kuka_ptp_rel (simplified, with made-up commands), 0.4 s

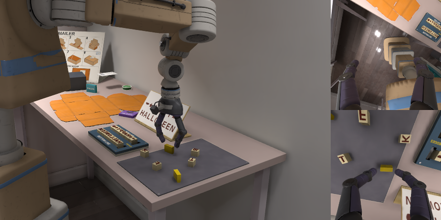R joints 81 51 -108 98 -65 -10 62, 353 -362 42, 0 0 -100, 28 96 0, 42, tips 0 -30 146, 0 29 147. L joints 134 31 -93 126 -83 41 -84, 282 202 368, 0 0 -100, 0 -100 0, 126, tips 0 75 146, 0 -74 147. Torso joints 569. Base. Camera -636 -821 515, 85 41 -32, 44 -90 1

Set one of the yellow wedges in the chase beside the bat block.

R: PTP_REL {A1 0.00, A2 -0.20, A3 0.09, A4 0.22, A5 -0.15, A6 -0.10, A7 0.41}
R: GRIP(42.5)
